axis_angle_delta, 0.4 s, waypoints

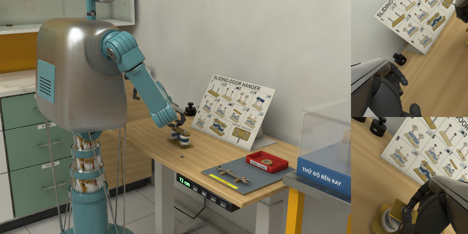R 432 -74 68, -1 1 -100, 97 -24 -1, 2, tips 17 33 106, 18 57 108, 7 44 66. L 427 194 142, 0 0 -100, -94 34 0, 27, tips 16 -18 106, 17 -76 107, 6 -44 74. Base. Camera -743 -1645 749, 57 76 -31, 80 -60 0

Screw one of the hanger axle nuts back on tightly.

right position: -0.2 0.0 0.0; rotation: -0.02 0.00 -1.00 26.6; gripper: 0.0; thumb: 0.0 0.1 -0.1; index: 0.0 -0.2 -0.1; middle: 0.0 0.0 0.1
left position: 0.0 0.0 -0.1; thumb: 0.0 0.0 0.0; index: 0.0 -0.1 0.0; middle: 0.0 0.0 0.0
